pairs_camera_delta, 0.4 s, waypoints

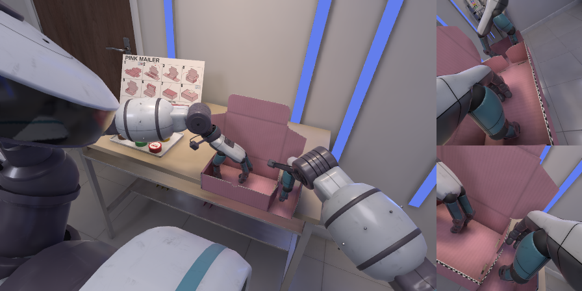R 222 144 843, -15 74 65, 36 -58 74, 52, tips 21 22 153, 30 94 155, 6 94 154. L 44 113 920, -3 80 59, -99 -8 7, 60, tips 22 -18 153, 30 -98 154, 6 -98 154. Base. Camera 1445, 4 -81 -58

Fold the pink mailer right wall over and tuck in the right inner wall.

R: position x=-16 y=-4 z=+7 rotation rx=-0.1 ry=+0.0 rz=+0.0 grip=+14 thumb thumb_x=+0 thumb_y=-8 thumb_z=+0 index index_x=+0 index_y=+9 index_z=+0 middle middle_x=+0 middle_y=+9 middle_z=+0 | L: position x=-1 y=+9 z=+6 rotation rx=-0.3 ry=+0.5 rz=-0.7 grip=+2 thumb thumb_x=+2 thumb_y=+1 thumb_z=+1 index index_x=+0 index_y=+0 index_z=+1 middle middle_x=-1 middle_y=+0 middle_z=+1
